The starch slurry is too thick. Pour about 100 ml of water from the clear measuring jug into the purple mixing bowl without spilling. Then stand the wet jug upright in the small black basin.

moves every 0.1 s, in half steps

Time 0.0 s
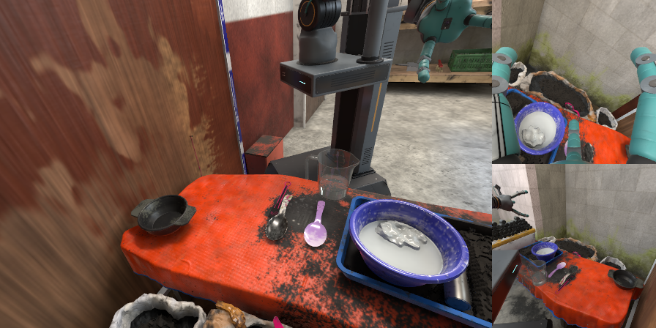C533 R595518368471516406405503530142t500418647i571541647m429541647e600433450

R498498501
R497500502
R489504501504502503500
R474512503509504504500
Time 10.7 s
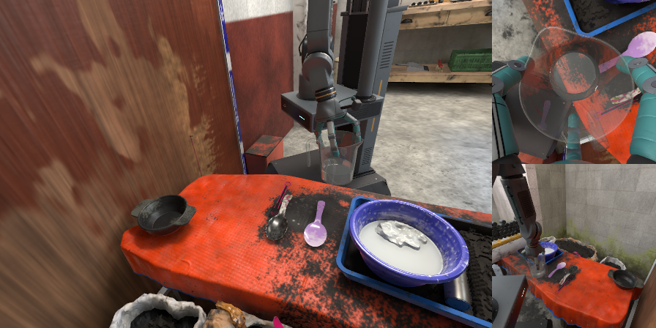C533 R561591411522593471403518485112t500438647i555534647m442533647e553459452

R492428470504490511500
R492444461505488513500
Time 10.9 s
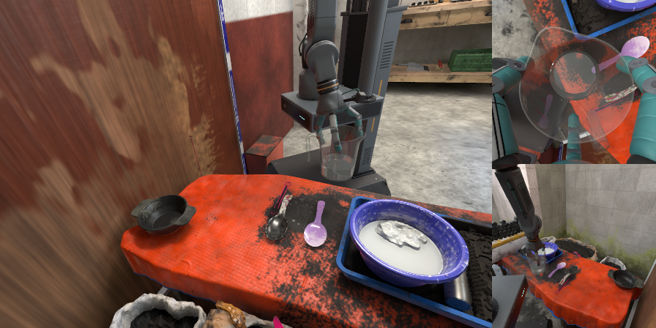C533 R561587409521594472403516483112t500438647i555534647m442533647e555456457

R491454455504488516500m542481496
R490462446506486519500
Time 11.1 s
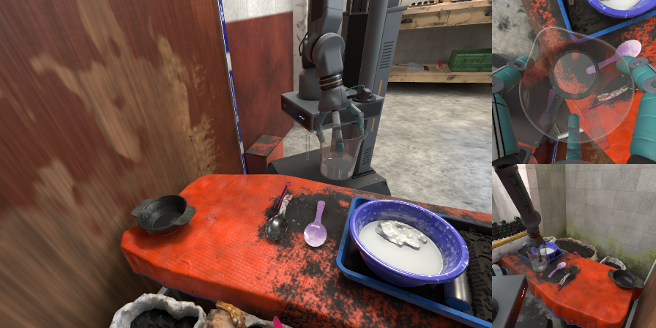C533 R560583405517595475403512479112t500439647i556533647m443533648e557455459

R489468435506482524500
R486474421509478529500
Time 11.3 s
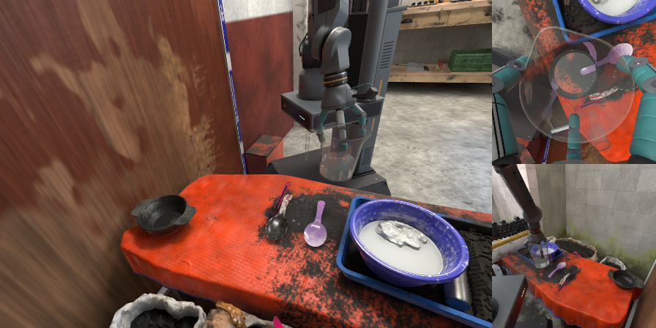C533 R560581401514596477403508475112t500439647i556533647m443534648e558455458

R484480406511474533500
R481486396512474537500
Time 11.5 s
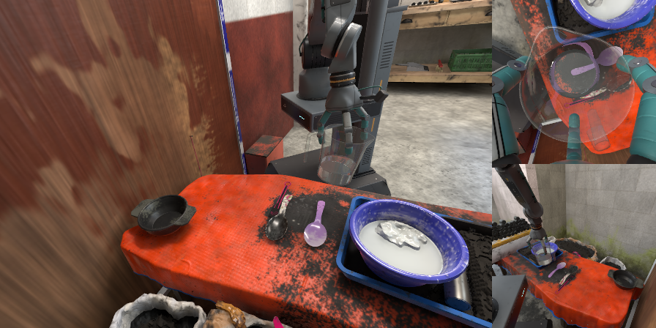C533 R558580392506598481406499467112t500438647i556533647m443534648e560457455

R481492387511474540500
R481500380510476543500i462477496m541482496
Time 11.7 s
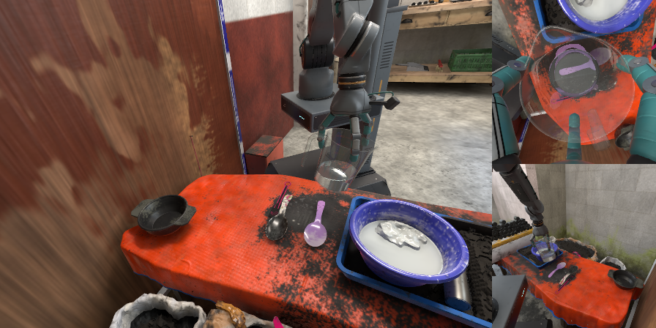C533 R557579386499599484408493462112t500438647i556533647m443534648e562460450

R481508376509480545500
R481516371508484548500
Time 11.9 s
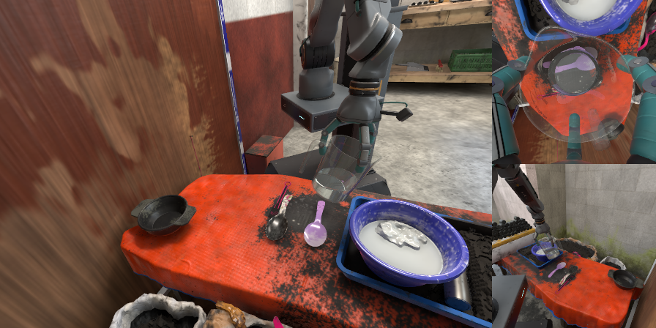C533 R555580373486598488413482454112t500438647i556533647m443534648e564466443

R481524368507486549500
R482532370506490547500
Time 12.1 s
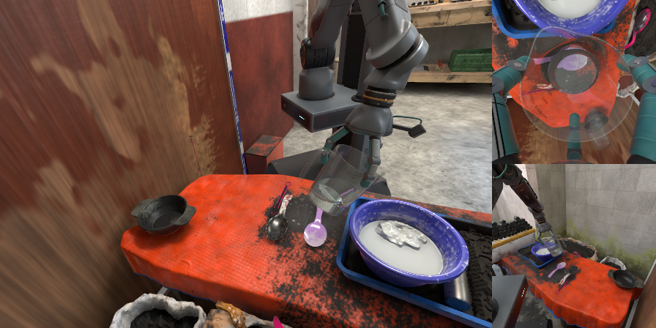C533 R553583363474596489418472451112t500438647i557533647m444534648e568473435

R484534376505492545500
R485530396504494539500
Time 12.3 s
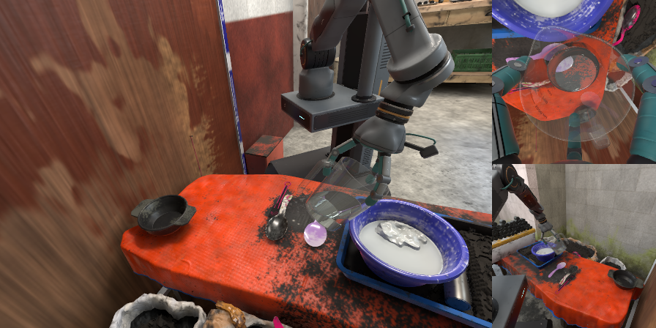C533 R551586353463592490422463449112t500438647i557533647m444533648e570483428

R490524421501494531500i461478496m540483496
R493512451500496521500
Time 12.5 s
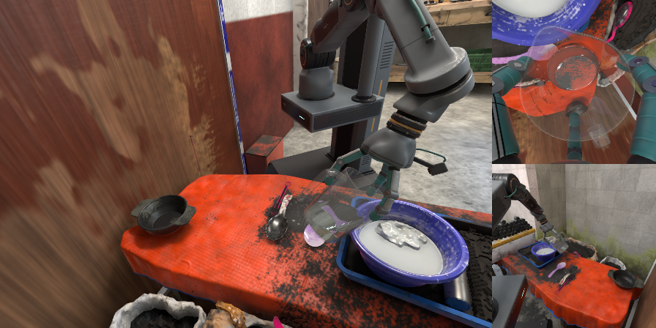C533 R550588346455589490426457447112t500438647i557533647m445533648e573492422

hold
hold
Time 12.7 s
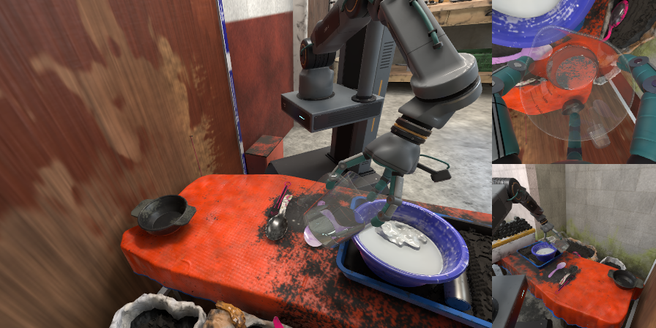C533 R550588344453588490428455447112t500438647i557533647m445533648e574496421

R500498500
Ri460479496m539484496
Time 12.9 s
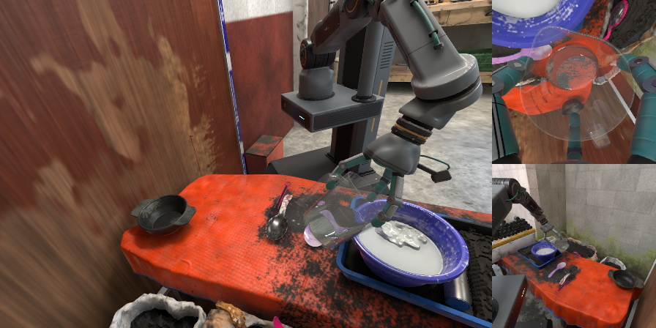C533 R550588344453588490428455447112t500438647i557533647m445533648e574496420

hold
R501496502499500503500
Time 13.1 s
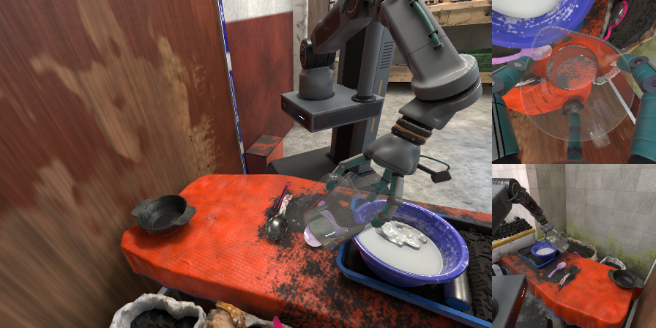C533 R550588344453588490428455447112t500438647i557533647m445534648e574496420

hold
R502494503501500506500
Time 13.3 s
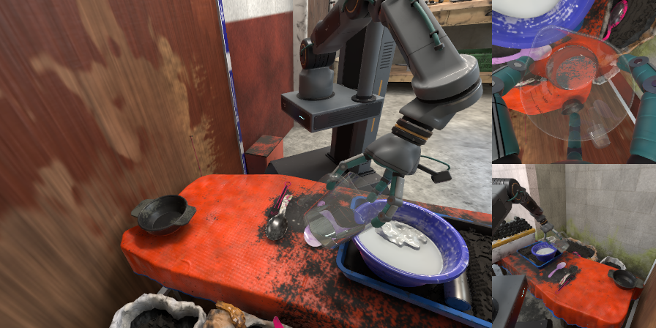C533 R550588344453587490428455447112t500438647i557533647m445534648e574496420

R502494503502502512500
R506496503505504520500
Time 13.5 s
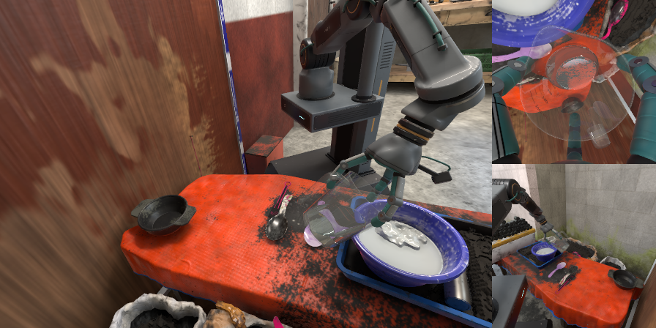C533 R550588345451587490429454447112t500438647i557533647m445534648e575497420

R509498504506504527500
R513502502506504531500
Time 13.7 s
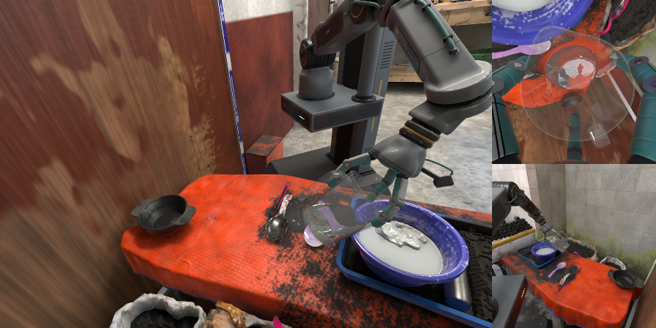C533 R551588345444582493432449447112t500438647i557533647m445534648e577499419

R514504501505502534500
R514504501505502529500
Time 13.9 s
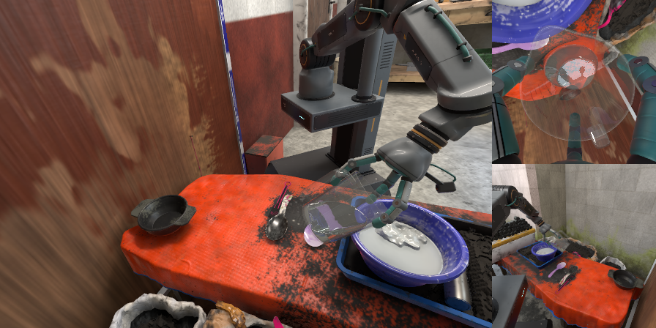C533 R552589345437577494436444447112t500438647i557533647m445534648e580503418

R513502499502500524500
R510500501502500520500
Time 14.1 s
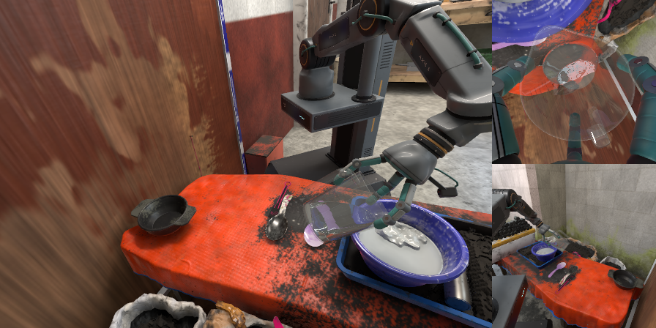C533 R552589345433574495439442446112t500438647i557533647m445533648e582506417

R507498501500500516500
R508498502502500515500
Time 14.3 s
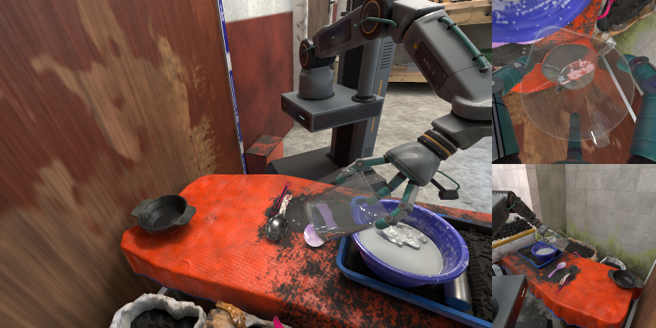C533 R553589345430571495442439446112t500438647i557533647m445533648e584508417

R507498501502500515500t501522500i459480496m538485496
R507498501502500515500
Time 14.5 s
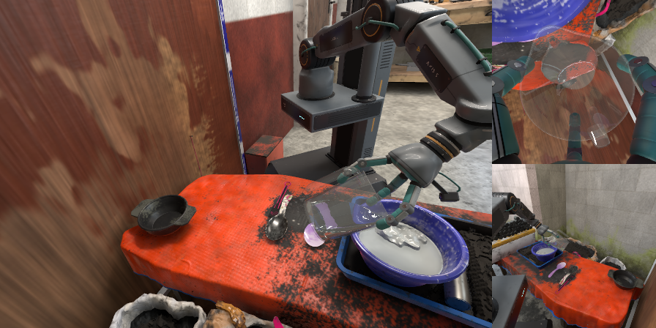C533 R554589345427569496444437446112t500438647i557533647m445533648e585510416

R507500501501500513500
R507500501501500513500
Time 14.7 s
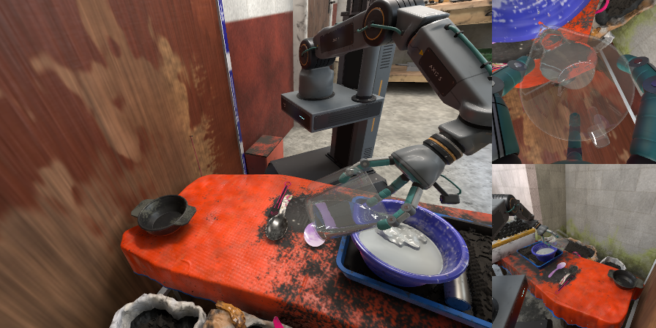C533 R554590345425566496447435446112t500439647i557533647m445534648e586512416

R505498502501500513500
hold
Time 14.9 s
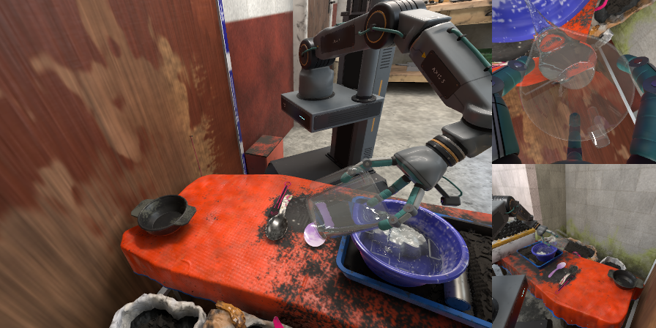C533 R555590344423563496449434446112t500439647i557533647m445534648e588514416

hold
R501496502t501521500m538486496
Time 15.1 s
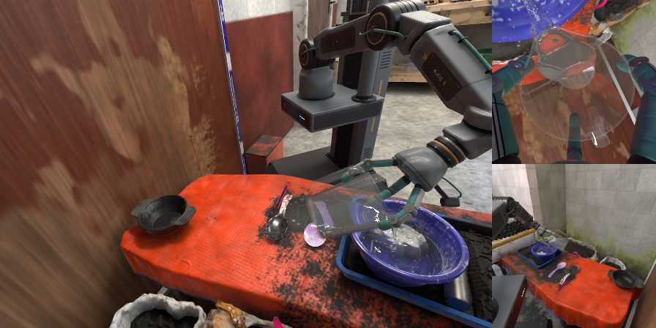C533 R555590345422562496449433445112t500439647i557533647m445534648e588515416

hold
hold
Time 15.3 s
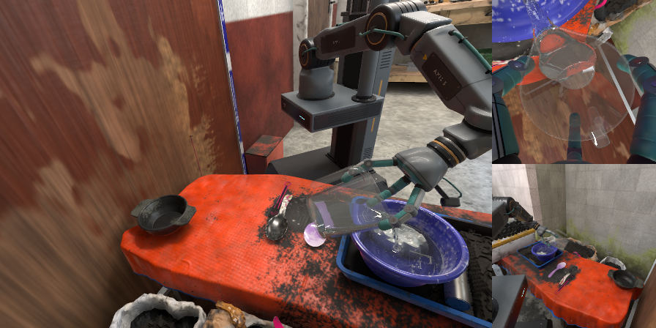C533 R555590345422562496450433445112t500439647i557533647m445534648e588515416

hold
Rt501521500
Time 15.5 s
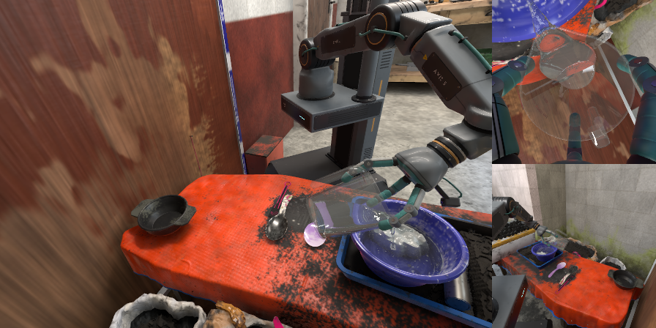C533 R555590344422562496450433445112t500439647i557533647m445534648e588515416

Rt501521500
Rt501521500
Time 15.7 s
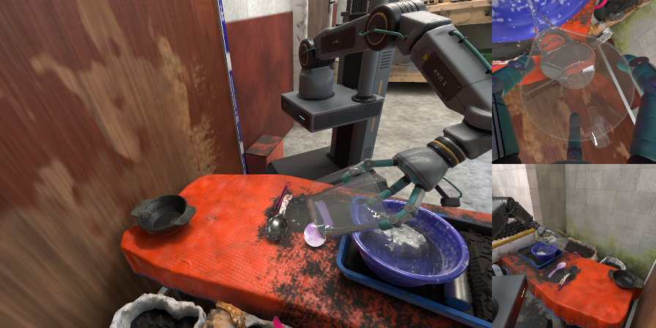C533 R555590344422562496450433445112t500439647i557533647m445534648e588515416

Rt501521500
Rt501521500m537486496
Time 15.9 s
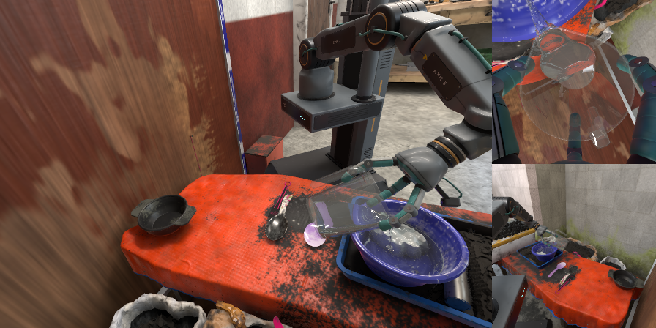C533 R555590344422562496450433445112t500439647i557533647m445534648e588515416

Rt501521500
Rt502521500
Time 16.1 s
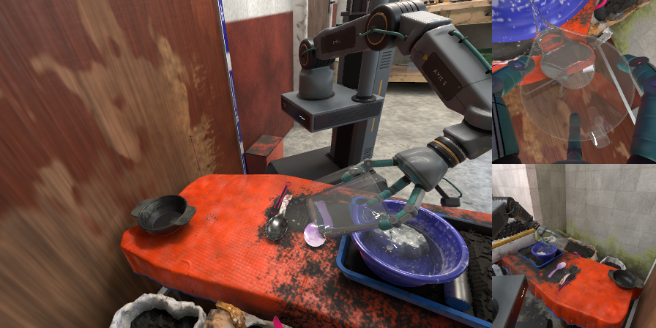C533 R555590344422562496450433445112t500439647i557533647m445534648e588515416

Rt502520500m537487496
Rt502520500
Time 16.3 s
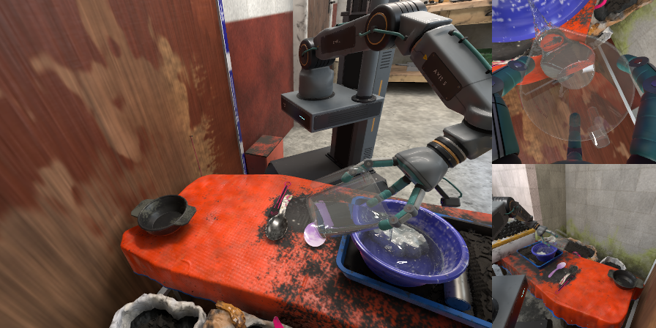C533 R555590344422562496450433445112t500439647i557533647m445534648e588515416

Rt502520500
R498494501500500500500t502520500i458480496
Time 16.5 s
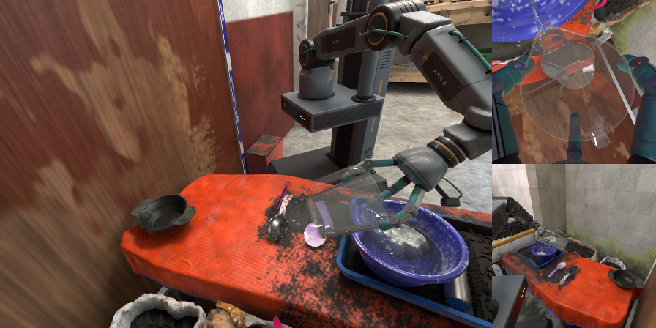C533 R555590345422562496450433445112t500439647i557533647m445534648e588515416

R495492503501500493500t502520500
R490488503499500482500t502520500
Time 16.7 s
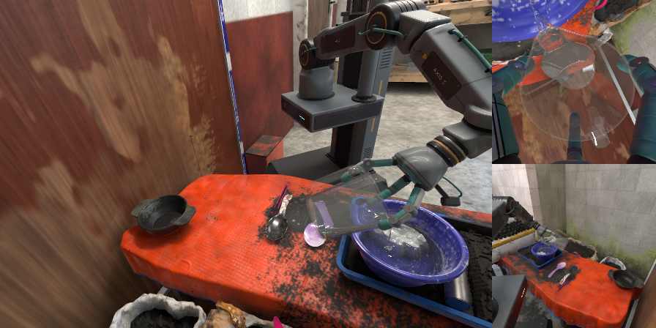C533 R555589345423564496448434445112t500439647i557533647m445534648e588514416

R484482504497500470500t502520500
R478478505496502461500t502520500
